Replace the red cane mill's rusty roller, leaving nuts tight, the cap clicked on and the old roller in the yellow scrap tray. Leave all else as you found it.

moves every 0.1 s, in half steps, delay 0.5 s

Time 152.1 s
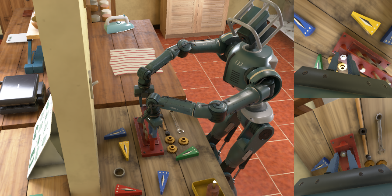C536 R503789631500600500598500520026e558722681 L515790569500600500441500581026e588735550

R499500498500398500500 L500500500500398500500
R500502500500398500500 L500502500500398500500
R500500500500398500500 L500500500501396502500
R500500500500398500500 L501500502501398502500e501496497
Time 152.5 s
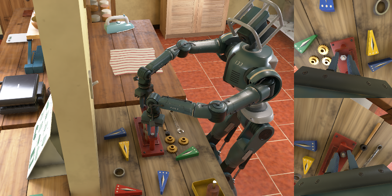C536 R503789631500600500557501582026e558723681 L515790569500600500402500518026e588736550

R500500500500398500500 L500500500500398500500
R498500501500396500500 L500500500500396500500
R498500501500398500500 L500500500501398502500
R500500500500398500500 L500500500501398502500
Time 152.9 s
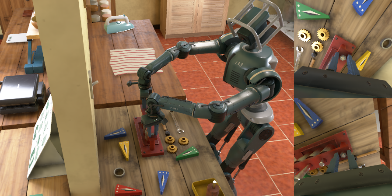C536 R503789631500600500485500599026e558725681 L515790569500600500416500446026e588737550

R502500499500398500500 L500500500501398502500
R500500500500398500500 L500500500500398500500e499500503
R500500500500398500500 L500500500500398500500
R501500502500404500500 L500500500501404502500
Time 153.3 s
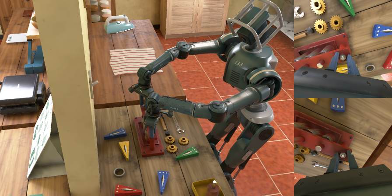C536 R503789631500600500421500561026e558725681 L515789570500600500477500403026e588737551

R500500500500440500500 L500502500500440500500
R500500500 L501500497500478500500
L500500500
R500500500500500500474 L500500500500500500474
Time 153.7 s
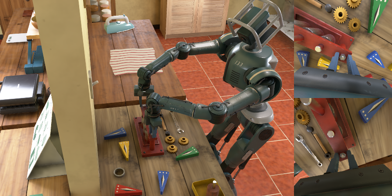C536 R503789630500600500401500490026e558726682 L515790569500600500550500414026e588738551

hold
hold
hold
hold
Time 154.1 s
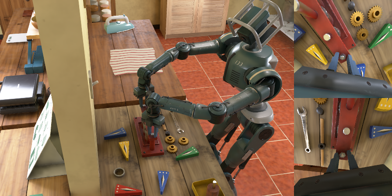C536 R503789631500600500416500446026e558726682 L515790569500600500584500445026e588738551

hold
R496500499501544502500 L501500497500544500500
R497500499501586502500 L501500497499586498500e501490497
R497500499501604502500 L501500497499602498500
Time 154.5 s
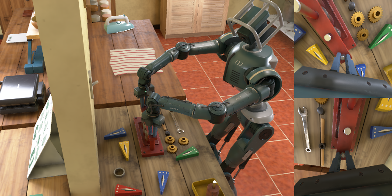C536 R504789631501600500416501446016e558726682 L515790570500600500584500445016e588739551

R497500499498606501500 L501500497499604498500
R497500499498606501500e500492500 L501500497499606498500
R497500499501604502500 L501500497499604498500
R497500499501606502500 L501500497497604499500
R497500499500606500500 L501500497497604499500
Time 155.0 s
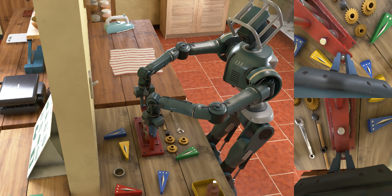C536 R504789631500600500404501474016e558726682 L515790570500600500563501423016e588738551

R497500499498606501500 L501500497497604499500e499490498
R497500499499606503500 L502500499497604499500
R497500499501604502500 L502500499497604497500
R497500499500604500500 L502500499497604497500
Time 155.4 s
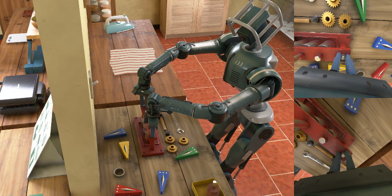C536 R504789631500600500413500549016e558725681 L515790570499600501491501400016e588737550

R497500499498606501500 L502500499499602498500
R499500498499604503500e500486500 L502500499499602498500
R499500498501606502500 L502500499499604498500e498494501
R499500498500606500500 L502500499499606496500
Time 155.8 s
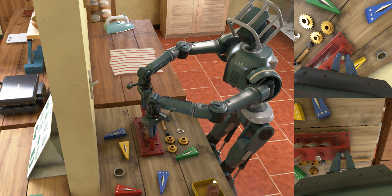C536 R503789631500600500472500596016e558725681 L515790570499600501424500435016e588736550

R499500498498604501500 L504500499499604496500
R499500498498606501500 L504500499499604498500
R497500497500604500500 L504500499499604498500e497492499
R497500497500598500500 L504500499499598496500
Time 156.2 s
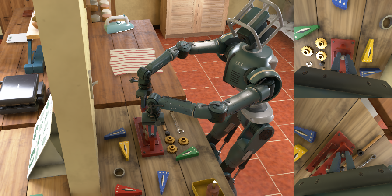C536 R503789631500600500547500588016e558724681 L515790570499600500400499506016e588736550

R497500497499560503500 L504500499499560496500
R497500499499524503500 L504500499497524499500
hold
hold
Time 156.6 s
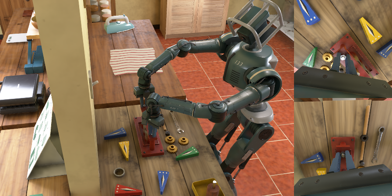C536 R504789631500600500596500530016e558722681 L515790570499600500433499574016e588736550

R500500500500500500500 L500500500500500500500
hold
hold
hold
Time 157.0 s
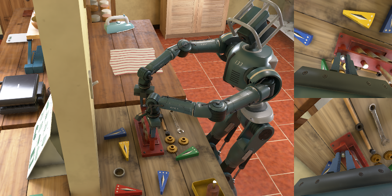C536 R504789631500600500599500485017e558722680 L515790570499600500472499596016e588735550

R500500500500500500512 L500500500500500500512
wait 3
R500498500 L500498500500500500517
R500480500500502500500 L507480502499492498500
R499458504 L514458504499478498500
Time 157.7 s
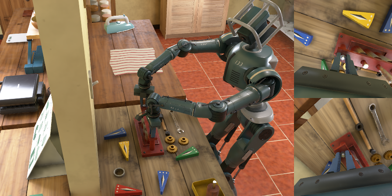C536 R504789631500600500599500485018e558722680 L515790570499600500472499596017e588735550

R502450525498498501500 L532456514500462500500
R507454549498494501500 L553470524500450500500
R511466573500494500500 L568502531500440500500
R514478588500492500500 L571536534500434500500e535520460
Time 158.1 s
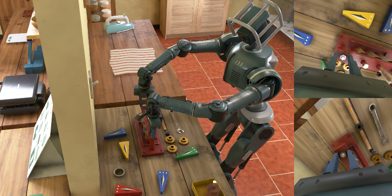C536 R504789631500600500599500485029e558721680 L515790570499600500472499596037e588735550

R516484598500492500500 L576558535502428499500e534528465
R516486600500492500500 L577564537502426499500e534528469
R515486603502492499500 L578566536502424499500e533534474
R515486603502492499500 L578564536500422500500e531536479
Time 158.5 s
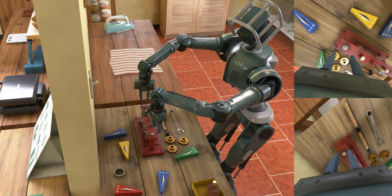C536 R504780636500600500599500486029e557714688 L522782572499600500449500586045e592733545

R516486598502492499500 L573562534500426500500e526534484
R516484600499492498500 L568556531502432499500
R516486600499492498500 L553542524502448499500
R515486603502490499500e536506583 L536530517500464500500
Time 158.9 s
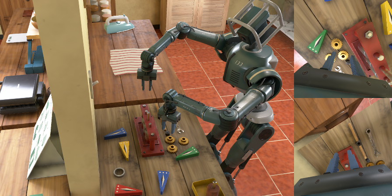C536 R507776657499600500600501492029e558705710 L538792580500600500413500549045e599738537

R514486599502490499500e536514578 L519516510500480500500
R513486597500492500500
R513488585500494500500
R512490564502496499500
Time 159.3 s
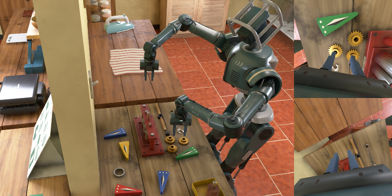C536 R511773678500600500600500498029e564702729 L554805587500600500400500498045e605745533

R506496536
hold
hold
hold
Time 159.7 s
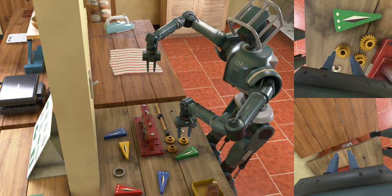C536 R514770700500600499600500505029e572704747 L559810590500600500402500480045e607748532

R500500500
hold
hold
Re502508499 L500518500
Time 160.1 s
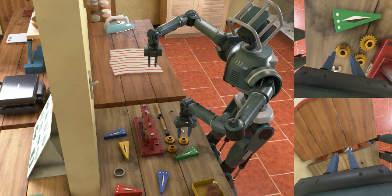C536 R516769709500600500600500507029e576705753 L559810589500600500402500480045e607748532

L500532500
L502534499
L499524498
L500516500
hold
R500500500
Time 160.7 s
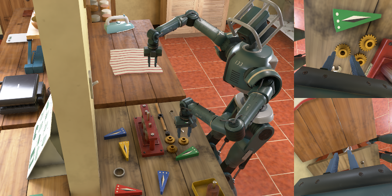C536 R516769709500600500600500506029e576705752 L559811589500600500402500480045e607749532

L500500500500500500460
L500500500500500500460
L500500500500500500460
L500500500500500500466
